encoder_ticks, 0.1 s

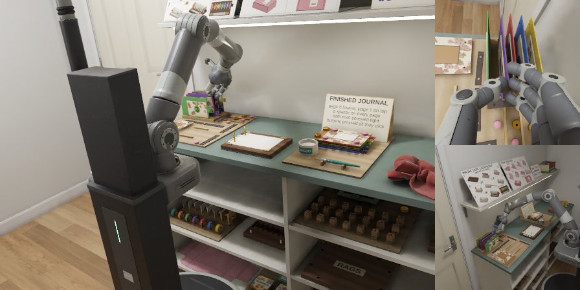R joints 3 33 19 85 20 56 -20, 707 284 974, 18 63 -75, 98 -12 14, 0, tips 0 -11 175, 30 7 176, 0 11 178, -30 7 176. Torso joints 632. Base. Camera -722 -909 1435, 71 60 -37, 61 -79 -11
2087,2425,2270,3019,2280,2685,1819,0,0,-11,175,30,7,176,0,11,178,-30,7,176,632,0,0,2048

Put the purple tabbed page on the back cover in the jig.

2111,2415,2271,3025,2277,2706,1796,0,0,-6,173,30,7,177,0,5,176,-30,7,177,632,0,0,2048
